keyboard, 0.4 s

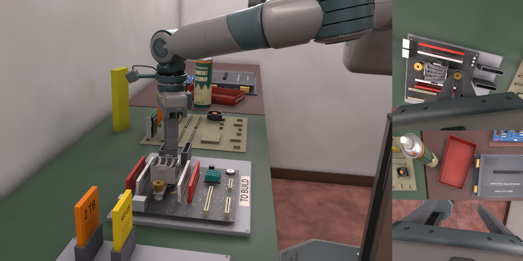R 247 140 1633, 0 100 0, 27 0 96, 128. L -48 351 810, 0 100 0, -23 0 97, 22. Base. Camera 411, 1 33 95, 100 -3 0

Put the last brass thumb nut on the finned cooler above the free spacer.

L> e23 x22
